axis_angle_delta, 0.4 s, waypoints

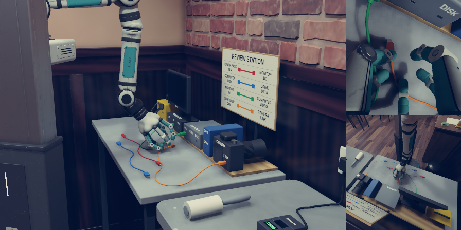R 338 -405 37, 21 -60 -77, -98 -8 -20, 47, tips 0 -31 147, 30 -10 147, 18 25 146, -19 26 147, -33 -10 147. Base. Camera -1182 -823 550, 94 24 -24, 25 -97 -1

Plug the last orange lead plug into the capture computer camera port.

position: 0.0 0.0 1.6; gripper: 4.7; thumb: 0.0 0.0 0.0; index: 0.0 0.0 0.0; middle: 0.0 0.0 0.0; ring: 0.0 0.0 0.0; little: 0.3 0.0 0.0
base: 0.0 0.0 0.0
